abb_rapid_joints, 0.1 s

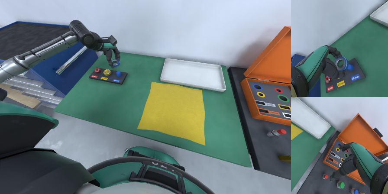R joints 40 120 -40 124 97 -37 20, 421 -426 184, 0 0 -100, 100 0 0, 96, tips 15 -12 123, 24 105 124, 6 106 125, -10 40 66, -21 39 60. L joints 55 73 -47 110 58 -65 38, 541 333 119, 1 0 -100, -100 -3 -1, 49, tips 15 -13 124, 24 -77 125, 6 -77 125, -10 -42 56, -22 -42 51. Torso joints 229. Base. Head 16 49. Camera 135 22 466, 52 18 -83, 27 -96 -4
T_ROB_R: MoveAbsJ [39.6,120.1,-40.1,123.6,96.5,-36.8,20.4], vmax, fine, tool0;
T_ROB_R: g_MoveTo 96.0;
T_ROB_R: Set_thumb [15.1,-12.3,123.0];
T_ROB_R: Set_index [23.9,105.4,124.4];
T_ROB_R: Set_middle [6.1,106.3,125.3];
T_ROB_R: Set_ring [-10.2,40.3,66.3];
T_ROB_R: Set_little [-21.1,38.8,60.1];
T_ROB_L: MoveAbsJ [55.2,73.0,-46.7,110.1,57.8,-64.7,37.7], vmax, fine, tool0;
T_ROB_L: g_MoveTo 49.0;
T_ROB_L: Set_thumb [15.2,-12.7,124.4];
T_ROB_L: Set_index [23.8,-76.6,125.1];
T_ROB_L: Set_middle [6.4,-76.7,125.5];
T_ROB_L: Set_ring [-10.4,-42.3,56.2];
T_ROB_L: Set_little [-21.8,-41.6,51.0];
Set_torso [228.6];
Set_base [0.0,0.0,0.0];
Set_head [15.9,48.6];

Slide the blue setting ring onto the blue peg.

T_ROB_R: MoveAbsJ [39.6,120.2,-40.2,123.6,96.5,-36.8,20.4], vmax, fine, tool0;
T_ROB_R: Set_thumb [14.9,-12.0,123.1];
T_ROB_R: Set_index [23.6,105.5,124.3];
T_ROB_R: Set_middle [5.4,106.3,125.3];
T_ROB_R: Set_ring [-10.4,40.7,66.5];
T_ROB_R: Set_little [-20.8,38.8,60.0];
T_ROB_L: MoveAbsJ [54.6,73.0,-46.9,110.1,57.2,-64.0,38.0], vmax, fine, tool0;
T_ROB_L: g_MoveTo 34.2;
T_ROB_L: Set_thumb [16.4,-35.4,120.4];
T_ROB_L: Set_index [22.6,-65.3,123.3];
T_ROB_L: Set_middle [6.2,-64.3,122.3];
T_ROB_L: Set_ring [-10.6,-42.6,55.9];
T_ROB_L: Set_little [-21.0,-40.7,51.5];
Set_head [15.8,48.6];
